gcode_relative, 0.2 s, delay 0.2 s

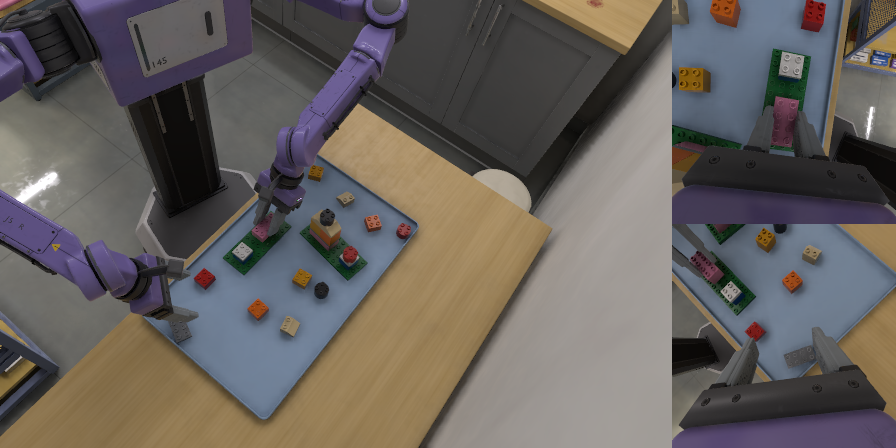R 552 -254 114, 16 48 -86, 95 -32 0, 76. L 476 -25 50, 13 -45 -88, -96 -27 0, 30. Base. Camera 942 -298 1030, -34 36 -87, 59 80 10

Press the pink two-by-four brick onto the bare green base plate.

T1 G91 G1 X1.2 Y-5.1 Z-8.7 A0.1 B-0.2 C1.8 S75.7
T2 G91 G1 X0.0 Y0.0 Z0.0 A0.0 B0.0 C0.0 S20.5
